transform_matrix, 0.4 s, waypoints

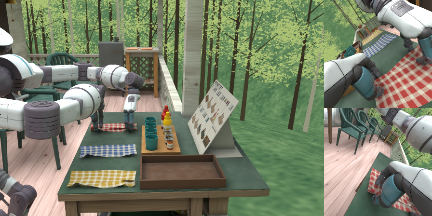R 492 320 26, -1 0 -100, -29 96 1, 34, tips 22 31 153, 30 85 155, 6 85 155. L 653 386 27, 0 0 -100, -28 96 0, 35, tips 21 -30 153, 30 -86 155, 6 -85 155. Base. Camera 1215 -1056 633, -24 92 -31, 97 26 1
right matrix: -0.958 -0.288 -0.006 0.492 -0.288 0.958 0.004 0.320 0.004 0.006 -1.000 0.026; gripper: 0.034; thumb: 0.022 0.031 0.153; index: 0.030 0.085 0.155; middle: 0.006 0.085 0.155
left matrix: -0.961 -0.276 -0.004 0.653 -0.276 0.961 0.003 0.386 0.003 0.004 -1.000 0.027; gripper: 0.035; thumb: 0.021 -0.030 0.153; index: 0.030 -0.086 0.155; middle: 0.006 -0.085 0.155
base: 0.000 0.000 0.000

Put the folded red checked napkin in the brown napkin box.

right matrix: -0.958 -0.288 -0.006 0.503 -0.288 0.958 0.004 0.290 0.005 0.005 -1.000 0.030; thumb: 0.022 0.030 0.154; middle: 0.006 0.086 0.155
left matrix: -0.961 -0.277 -0.003 0.667 -0.277 0.961 0.003 0.345 0.002 0.004 -1.000 0.031; thumb: 0.021 -0.031 0.153; index: 0.030 -0.086 0.154; middle: 0.006 -0.086 0.155
